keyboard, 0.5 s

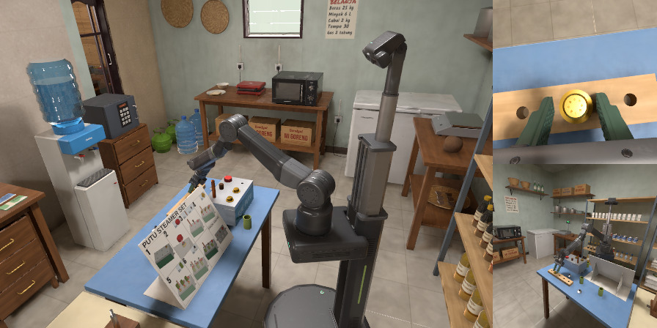R -342 948 1509, -46 86 20, 40 0 92, 46. Base. Camera 998, -2 47 88, 100 4 0

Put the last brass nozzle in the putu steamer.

> f2 x40
